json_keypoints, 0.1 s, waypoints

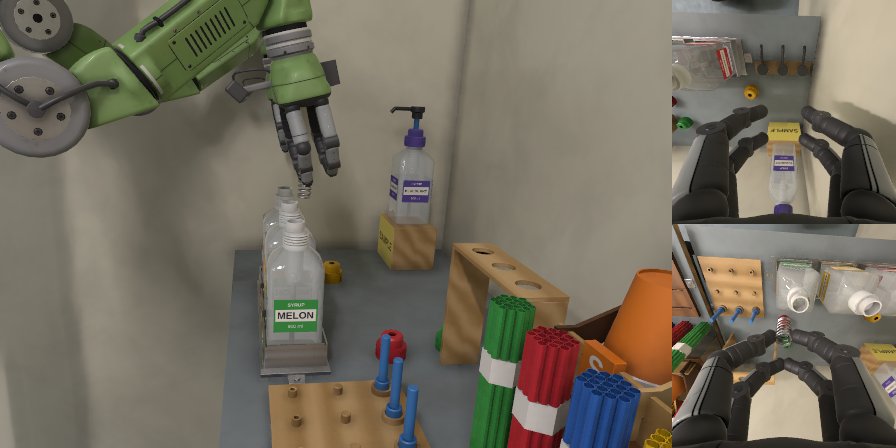R 479 -117 1039, 26 -1 -97, 3 100 0, 13, tips 18 -15 146, 18 15 145, -18 5 144, -18 -6 144. L 527 314 1024, 21 -2 -98, 11 99 0, 36, tips 18 26 147, 18 -26 146, -18 -26 146, -18 26 146. Base. Camera 314 -778 1156, 27 92 -27, 96 -27 5
{"right": {"points": [447.6, -115.2, 1155.4, 478.0, -133.4, 1039.5, 479.1, -100.1, 1039.4], "thumb": [18.4, -14.6, 145.9], "index": [18.4, 14.6, 145.4], "middle": [-18.4, 5.3, 144.0], "ring": [-18.4, -5.6, 144.2]}, "left": {"points": [502.4, 316.9, 1141.6, 530.3, 342.0, 1024.2, 524.0, 286.1, 1024.2], "thumb": [18.5, 26.2, 146.6], "index": [18.4, -26.1, 146.4], "middle": [-18.4, -26.5, 146.4], "ring": [-18.4, 26.5, 146.4]}, "base": [0.0, 0.0, 0.000]}

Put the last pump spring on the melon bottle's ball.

{"right": {"points": [442.5, -91.1, 1162.8, 473.7, -102.2, 1047.0, 474.2, -81.6, 1047.0], "thumb": [18.4, -1.9, 140.4], "index": [18.4, -4.1, 137.6], "middle": [-18.4, -8.6, 137.1], "ring": [-18.4, 7.9, 137.4]}, "left": {"points": [502.6, 316.3, 1142.0, 530.0, 341.6, 1024.5, 523.8, 285.5, 1024.6], "thumb": [18.7, 26.6, 146.6], "index": [18.4, -26.8, 146.6], "middle": [-18.4, -26.5, 146.7], "ring": [-18.4, 26.8, 146.3]}, "base": [0.1, 0.8, 0.000]}
